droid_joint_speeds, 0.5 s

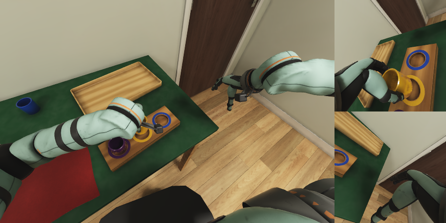R joints -49 105 53 137 82 -62 78, 386 -335 176, 0 0 -100, 100 0 0, 81, tips 13 -10 103, 18 89 104, 3 90 105. L joints 66 22 -58 120 77 -132 121, 412 -37 110, 0 1 -100, -97 25 0, 48, tips 12 -8 105, 18 -69 105, 3 -68 105. Torso joints 219. Base. Camera 147 -29 532, 54 -23 -81, -32 -94 5

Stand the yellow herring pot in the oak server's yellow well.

[0.00, 0.00, 0.00, 0.00, 0.00, 0.00, -0.01, 0.00, 0.000, 0.000, 0.000, 0.000, 0.000, 0.000, 0.000, 0.000, 0.000, -0.08, -0.01, -0.07, -0.05, -0.20, 0.15, -0.12, 0.59, 0.000, 0.002, 0.001, 0.000, -0.002, 0.002, 0.000, 0.000, 0.000, 0.000, 0.000, 0.000, 0.000]
